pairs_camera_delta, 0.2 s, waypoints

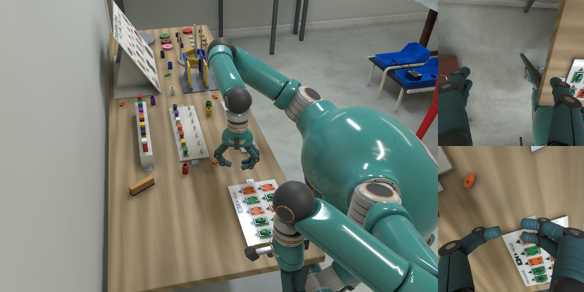R 54 63 1204, 1 79 62, 100 4 -6, 28, tips 0 -23 130, 12 22 131, -12 22 131. L 131 281 819, 1 79 61, -20 -60 77, 126, tips 0 75 145, 12 -74 147, -12 -74 147. Base. Camera 1640, 0 -79 -61

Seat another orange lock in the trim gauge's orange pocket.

R: position x=-24 y=-13 z=+27 rotation rx=+0.2 ry=+18.8 rz=+15.4 grip=-1 thumb thumb_x=+0 thumb_y=+0 thumb_z=+0 index index_x=+0 index_y=+0 index_z=+0 middle middle_x=+0 middle_y=+0 middle_z=+0 | L: position x=+0 y=+0 z=+0
